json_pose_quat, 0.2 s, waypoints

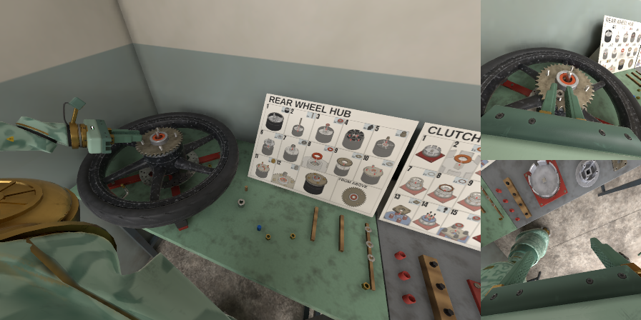R 313 -477 341, 1 1 -100, 1 -100 -1, 110. L 337 575 183, 86 -28 -42, -32 -95 -1, 17. Base. Head 35 45. Camera 151 47 530, 58 41 -71, 57 -82 0
{"right": {"position": [0.313, -0.477, 0.341], "rotation": [0.003, -1.000, -0.003, -0.005], "gripper": 0.110}, "left": {"position": [0.337, 0.575, 0.183], "rotation": [0.080, 0.832, -0.139, 0.532], "gripper": 0.017}, "base": [0.000, 0.000, 0.000], "head": [0.610, 0.785]}

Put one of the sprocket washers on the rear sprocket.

{"left": {"position": [0.336, 0.573, 0.181], "rotation": [0.079, 0.832, -0.137, 0.532], "gripper": 0.010}, "head": [0.607, 0.786]}
